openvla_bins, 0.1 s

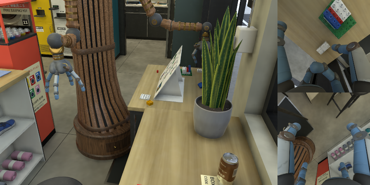R -432 -19 1344, 7 93 36, -99 2 12, 195, tips 0 -110 179, 109 0 179, 0 109 179, -109 0 179. L 535 -258 1943, -1 92 40, -98 -8 16, 80, tips 0 50 179, 140 0 161, 0 -50 179, 26 0 113. Base. Camera 1487, 0 -89 -45

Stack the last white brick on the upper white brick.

128 128 128 128 128 128 255 128 128 128 128 128 128 128 128 128 128 128 128 128 133 130 128 128 128 104 128 128 128 128 128 128 128 128 128 128 128 128 128 128 128
